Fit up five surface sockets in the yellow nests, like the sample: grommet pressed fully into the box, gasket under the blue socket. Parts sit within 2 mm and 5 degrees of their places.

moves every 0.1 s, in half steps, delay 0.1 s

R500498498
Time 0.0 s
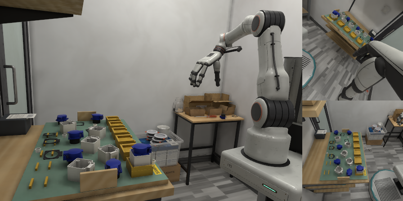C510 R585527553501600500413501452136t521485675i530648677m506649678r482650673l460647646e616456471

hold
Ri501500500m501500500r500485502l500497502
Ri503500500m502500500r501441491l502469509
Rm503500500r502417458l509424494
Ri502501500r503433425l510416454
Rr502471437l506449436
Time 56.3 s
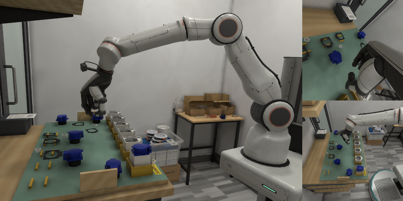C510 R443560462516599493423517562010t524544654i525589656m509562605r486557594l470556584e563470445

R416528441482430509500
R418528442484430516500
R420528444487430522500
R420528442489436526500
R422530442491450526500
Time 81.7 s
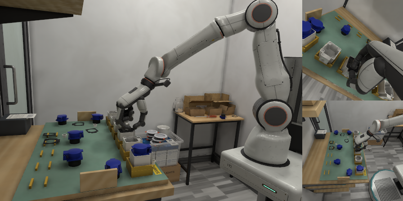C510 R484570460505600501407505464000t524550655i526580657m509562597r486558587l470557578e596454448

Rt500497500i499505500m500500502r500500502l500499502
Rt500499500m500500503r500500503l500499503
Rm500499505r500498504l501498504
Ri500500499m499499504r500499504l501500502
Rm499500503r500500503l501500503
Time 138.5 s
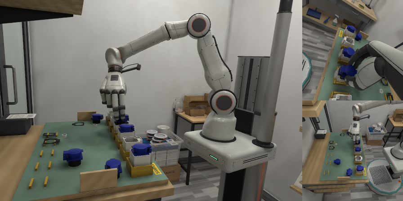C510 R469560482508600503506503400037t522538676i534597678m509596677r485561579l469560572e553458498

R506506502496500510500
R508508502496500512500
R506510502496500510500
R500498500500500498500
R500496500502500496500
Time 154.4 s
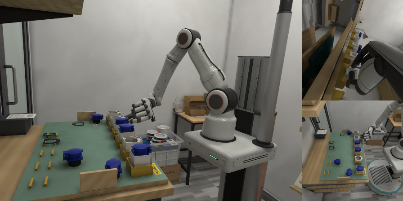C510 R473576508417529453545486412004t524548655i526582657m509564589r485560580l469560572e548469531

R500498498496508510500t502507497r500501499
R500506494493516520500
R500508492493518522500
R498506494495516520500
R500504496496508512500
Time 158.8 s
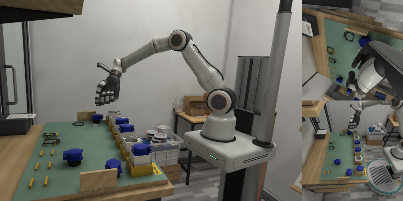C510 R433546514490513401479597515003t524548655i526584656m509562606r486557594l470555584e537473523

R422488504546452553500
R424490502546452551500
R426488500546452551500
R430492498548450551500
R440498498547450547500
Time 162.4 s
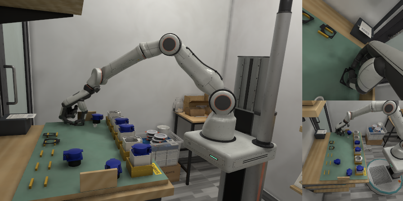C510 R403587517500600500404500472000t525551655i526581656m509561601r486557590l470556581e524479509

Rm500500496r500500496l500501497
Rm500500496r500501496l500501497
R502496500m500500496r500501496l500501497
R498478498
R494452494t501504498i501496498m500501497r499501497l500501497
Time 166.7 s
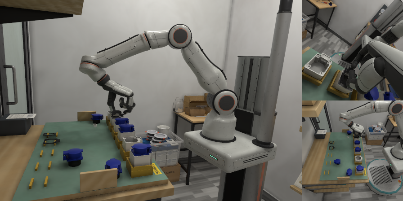C510 R469568507511599506593488534000t525551655i526581657m509563591r485560581l469559574e529473491

hold
R500500500
R496500500
R498500500500500502500
R502500500498500504500t500503499i500497498
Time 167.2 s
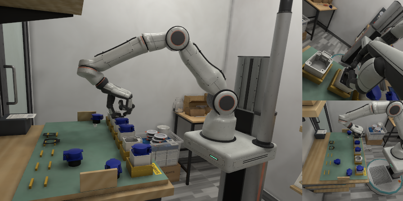C510 R468570506512599507593486534000t525552655i526581657m509563591r485560581l469559574e528474490

Rt500501500i500499500
Rt500499500i500501500
Rt500498500i500502500
Rt500497500i500503500
Ri500504500m500499505r500498503l500499502
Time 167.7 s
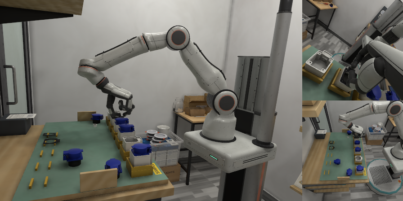C510 R468570506510599506593488534001t525550655i526582657m509563591r485560581l469559574e528473490

Rm500500509r500498506l501497507
Rm499499510
Rm499500508l500500504
Rm500499504r500500503l500500502
Ri499500500m500500503l501499504
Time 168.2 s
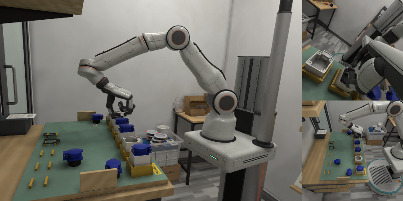C510 R468570506510599506593488534004t525548655i526586657m509562602r485558587l469556580e528473490

Rr500500503
Rr500500503l501500502
Rr500500503
R502488500
R502476500t500498500i500501500r500499502
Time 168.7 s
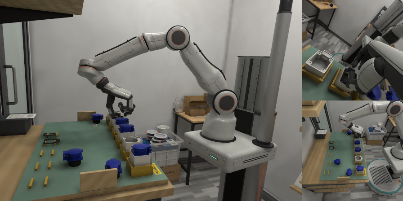C510 R468569506510599506593488534004t525548655i525586657m509561605r486558593l470556584e529473490

R496474502500500502500
R482480505
R446490508502504504500
R410502513504508508500
R396514515504508512500
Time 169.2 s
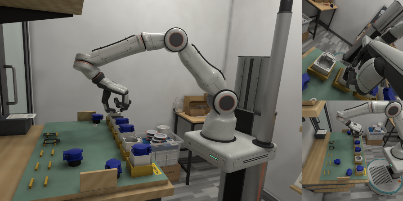C510 R460565507508599507594490532006t524547655i525587657m509562605r486557594l470556584e526475491

R394520515504508514500
R408530513504508514500
R424544510504508514500
R452550507502504512500
R476550503500502508500
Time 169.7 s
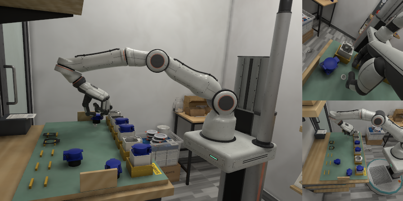C510 R436574511500599510597498524006t524546655i525587657m509562605r486557594l470556584e509498492

R492528500
R496510500
hold
hold
hold
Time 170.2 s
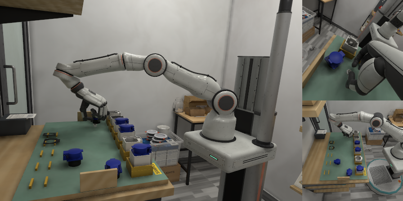C510 R433580511497599510597500524006t524546655i525587657m509562605r486557594l470556584e506503492

hold
hold
R502496500
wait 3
R504516500
R504530498t500504500i500497500
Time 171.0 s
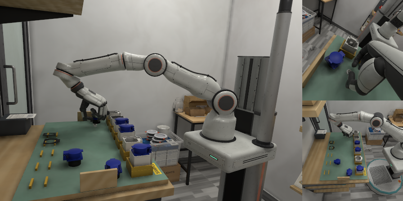C510 R433579511497599510597500524006t524546655i525587657m509562605r486557594l470556584e506503493

R502524498502500500500t500506500i501494500
hold
Ri501494499
Rt500502500i500500499
Rt500502500
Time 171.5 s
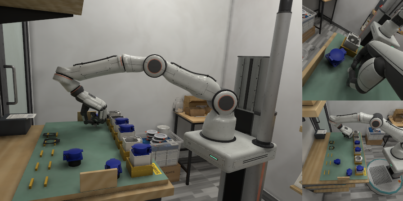C510 R433584511497599511597500524000t524552655i526581657m509561605r486557594l470556584e506504492

Rt500503500i499502500
Rt500503500
Rt500504500
hold
Rt500503500
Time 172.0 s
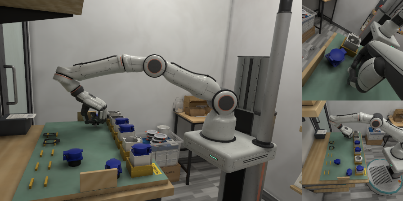C510 R433584511497599511597500524000t525557654i526583657m509562605r486557594l470556584e506504492

Rt500500499i500497499r500501499
Rt500502499i501495498m500500496r500501496l500500497
Rt500503498i501494497m500500495r500500496l501500496
Ri501495498m500500495r500500496l501501496
Rt501503499m500500495r500500496l501501496
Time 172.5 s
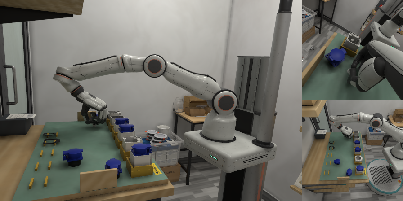C510 R433584511497599511597500524000t525560653i526578655m509562601r486557590l470556581e506504492

Rm500500496r500501496l501501497
Rt500499502i500500502m500500507r500500506l500499505
Ri500497502
Rt500500501
Ri500499499r500500501
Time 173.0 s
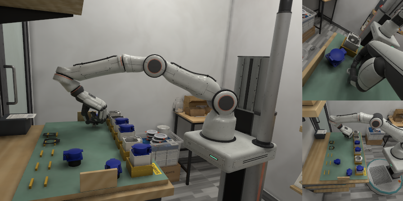C510 R433584511497599511597500524000t525559654i526578657m509561604r486557593l470556583e506504492

Rt500503499i500497498m500500499r500500498l500500499
Rt501506498i501495497m500500495r500500496l501500496
R504500500t501506497i501494497r500500496
Rm500500495r500500496l501501496
Rm500500495r500500496l501501496
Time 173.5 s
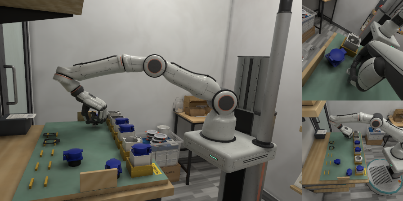C510 R433584511497599511597500524000t525560654i526577657m509562601r486557590l470556581e506504492

Rr500501496
Rm500500496r500501496l500501497
Rt500503498i501496497m500500498r500500498
Rt500496500i500502499m500500503r500500503l501500502
Rt500489501i499508500m500498506r500499503l500499505
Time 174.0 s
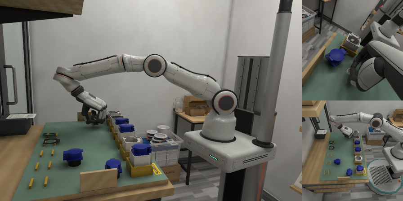C510 R433584511497599511597500524000t525560654i526577656m509562595r486557585l470557576e506504492

Rt500486502i499510501m499500510r499501506l500499504
Rt500488502r499501505
Rt500491501m500501503r500501504l500500502
R502500500t500493501m500501501r500500503l500500502
Rr500499502l500500502
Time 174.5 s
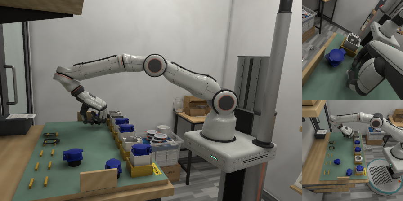C510 R433583511497599511597500524006t524547654i525587657m509561605r486558592l469556581e506503492

Rt500500501l501500502
Rt500502500
Rt500503500l501499501
Rt500503499l500499501
hold
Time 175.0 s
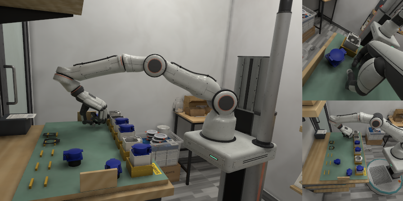C510 R433584511497599511597500524009t524545655i525587657m509562605r486557594l470556584e506504492

R502492500t500502500
R502468500t500501500
R502450500
R504464500
Rt500499500
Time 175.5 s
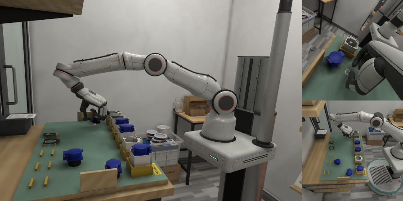C510 R433577511497599511597501524006t525547654i525587657m509562605r486557594l469555584e507502492

R502500500
hold
hold
R498510504
R494518506
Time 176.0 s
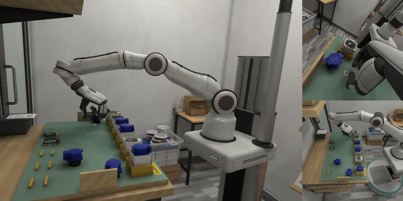C510 R433577511497599511597500524007t524546654i525587657m509562605r486557594l469555584e507502492

R496514506
hold
hold
hold
R502516498
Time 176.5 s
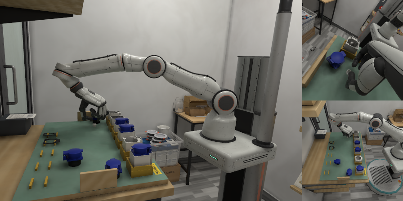C510 R432579512497599511597500524007t524546654i525587657m509562605r486557594l469555584e505505493

R502530498t500503500i500497499
R502526500t500505500i500494500
hold
Rt500503500i500495500
Rt500500499i500498498
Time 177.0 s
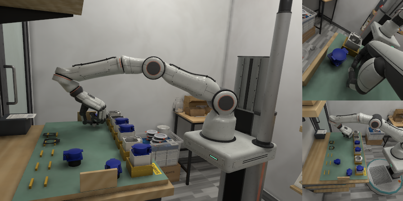C510 R432584512497599511597500524002t524549655i525583657m509562605r486557594l469555584e505506493

Rt501502498i501497497m500500497r500501497l501501498
Rt501503497i501496497m500499495r500500496l501501496
Rt501505498i501495498m500500495r500500496
Rt500506498m500500495r500500496l501501496
Rm500500496r500500496l501501497
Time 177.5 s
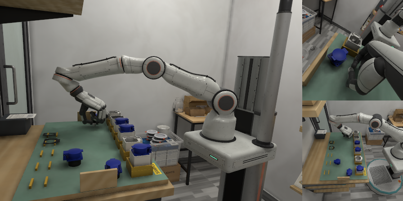C510 R432584512497599511597500524002t525549654i526582656m509562600r486557590l470556581e505506493

Rt500506498i501494498m500500496r500501496l501501497
R502494500m500500496r500501496l500501497
R502472500498500502500m500500496r500501496l500501497
R502444500494504504500m500500496r500501496l500501497
R506414504480518509500
